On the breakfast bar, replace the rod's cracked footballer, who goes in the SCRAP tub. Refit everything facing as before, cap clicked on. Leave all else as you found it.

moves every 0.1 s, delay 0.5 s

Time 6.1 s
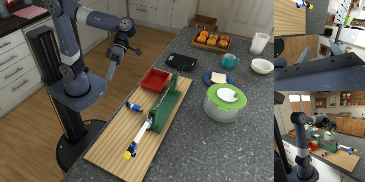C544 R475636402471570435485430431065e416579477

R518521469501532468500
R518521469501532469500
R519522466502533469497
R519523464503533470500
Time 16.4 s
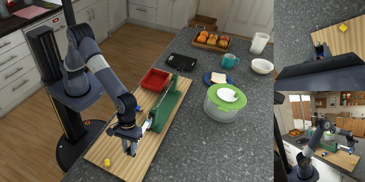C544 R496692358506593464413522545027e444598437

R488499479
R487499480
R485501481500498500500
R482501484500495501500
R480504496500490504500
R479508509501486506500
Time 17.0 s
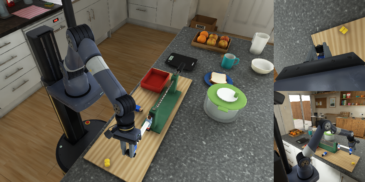C544 R493692353506593464413522545026e443600434

R481510520501484506500
R483511525501483506500
R484514529501483507500
R485517532501483507500
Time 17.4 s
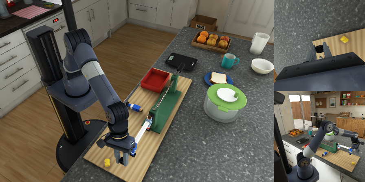C544 R487693346506593465411521540026e440601431

R487520535501483506500
R487525536502484506500
R489530530502488505500
R492533524501492503500
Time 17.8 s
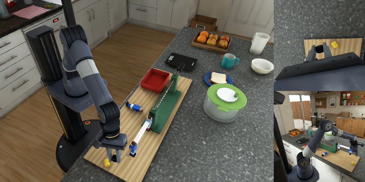C544 R478699356505594468401510514026e437596435

R496528514500496502500
R498519505
R499512501
R499506501
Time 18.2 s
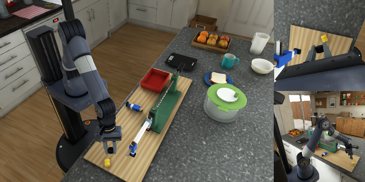C544 R472710370504595470400502491026e436594438

R500502500
R500500500500500500518
hold
hold
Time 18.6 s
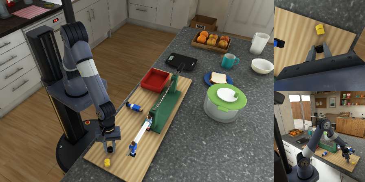C544 R471719374504596471401500487026e439597435

hold
hold
hold
R499490503
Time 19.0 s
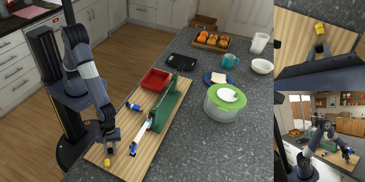C544 R471720374503596471401500487035e439597435

R499479507500502499500
R500464510501506499500
R503454510501510500500
R509450507501514500500
R514452503501517500500
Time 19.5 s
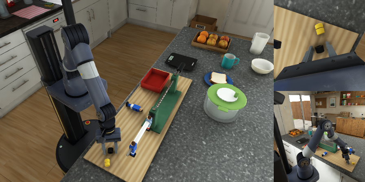C544 R471719374503596471401500487044e439597436

R520456498501518500500
R526461494501518500500
R533468489501519500500
R537475485501518500500
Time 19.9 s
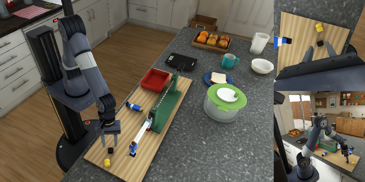C544 R473703378501596471400500498044e434589446

R537487481501515500500
R533499480501511499500
R521509484500507499500
R509514490
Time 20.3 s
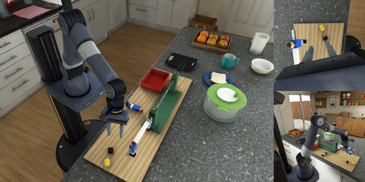C544 R483685376493596473403500526044e438590448

R502510495
hold
hold
hold
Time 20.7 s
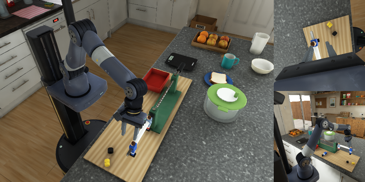C544 R498681368488597477411500545044e449599439

R499506499
R498513498
R497516497
R497515497
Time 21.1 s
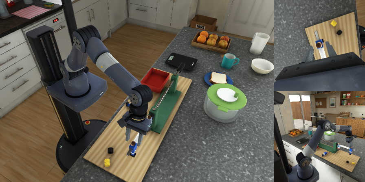C544 R500684366488597477411500546044e450601438

R497512497
R498507498
R498503499
hold
